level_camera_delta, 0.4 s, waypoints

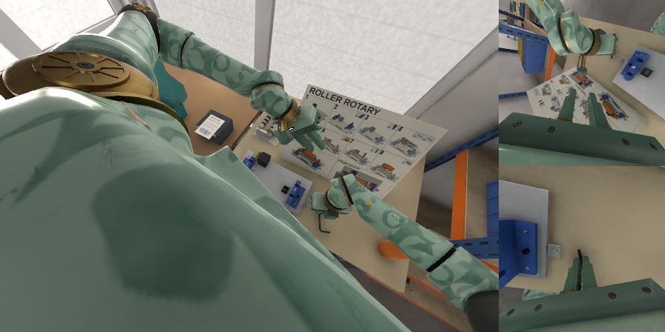R 256 641 156, 2 100 0, 99 -2 -13, 4. L 186 414 284, 70 67 -25, -63 75 22, 22. Base. Head 50 62. Camera 663, 0 88 47, 100 0 0

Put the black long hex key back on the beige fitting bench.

R500504500500500500496 L500500500 B500500500
